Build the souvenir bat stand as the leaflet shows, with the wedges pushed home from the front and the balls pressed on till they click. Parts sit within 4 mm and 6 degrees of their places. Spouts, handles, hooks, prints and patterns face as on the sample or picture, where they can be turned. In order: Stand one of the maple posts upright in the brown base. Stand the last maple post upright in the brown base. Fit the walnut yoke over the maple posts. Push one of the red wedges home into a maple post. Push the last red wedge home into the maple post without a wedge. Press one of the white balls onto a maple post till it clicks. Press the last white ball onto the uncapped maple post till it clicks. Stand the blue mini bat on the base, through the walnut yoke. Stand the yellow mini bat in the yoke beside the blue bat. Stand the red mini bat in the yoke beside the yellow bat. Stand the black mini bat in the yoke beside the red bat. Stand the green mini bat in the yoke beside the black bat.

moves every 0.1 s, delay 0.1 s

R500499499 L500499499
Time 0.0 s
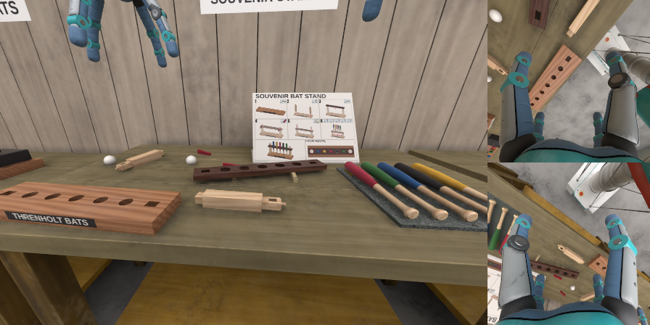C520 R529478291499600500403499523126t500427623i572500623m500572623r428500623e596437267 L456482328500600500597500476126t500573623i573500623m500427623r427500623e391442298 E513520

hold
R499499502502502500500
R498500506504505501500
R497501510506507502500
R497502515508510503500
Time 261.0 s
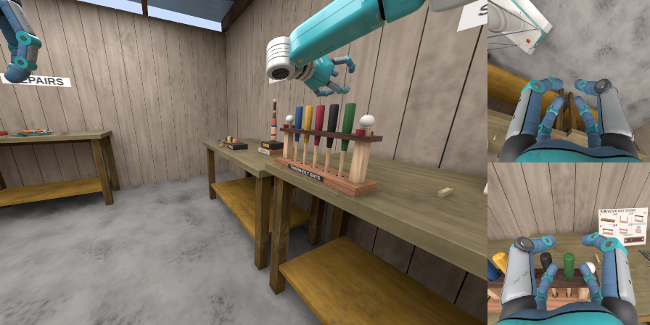C515 R570476388591514539519570431055t500466623i534500623m500534623r465500623e564454310 L423486310500600503402501479027t500520623i521500623m500479623r479500623e377448254 E488515

hold
hold
hold
hold
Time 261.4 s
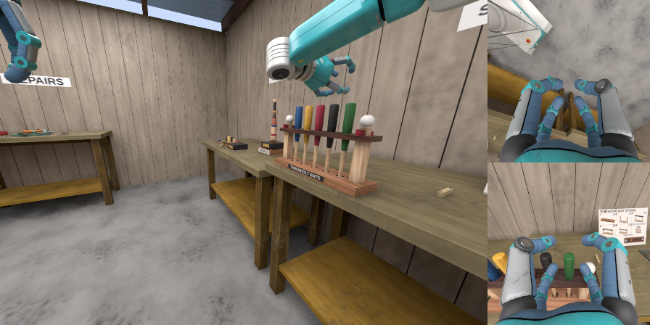C515 R570476388591514539519570431055t500466623i534500623m500534623r465500623e564454310 L423486310500600503402501479027t500520623i521500623m500479623r479500623e377448254 E488515

hold
hold
hold
hold
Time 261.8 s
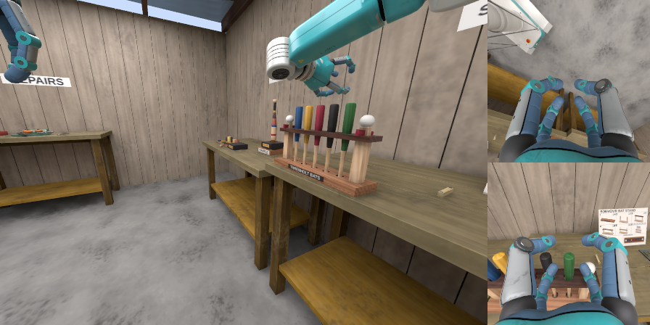C515 R570476388591514539519570431055t500466623i534500623m500534623r465500623e564454310 L423486310500600503402501479027t500520623i521500623m500479623r479500623e377448254 E488515

done
